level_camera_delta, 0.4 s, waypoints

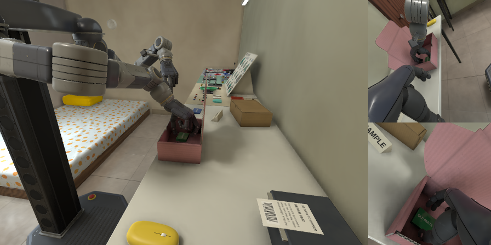R 3 320 648, 2 100 0, 99 -2 -14, 50, tips 16 14 124, 24 79 126, 6 79 125, -10 40 66, -21 39 59. L -84 214 875, 0 100 0, -29 0 96, 93, tips 15 8 124, 23 -100 126, 6 -102 125, -10 -40 66, -21 -39 61. Base. Camera 1149, 0 39 92, 100 -1 0

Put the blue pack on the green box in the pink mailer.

R487429481500500500500t500500500i500500500m500500500r500500500l500500500 L547510527500467499478t500485500i500510500m500512500r500500498l500500498 B500500500
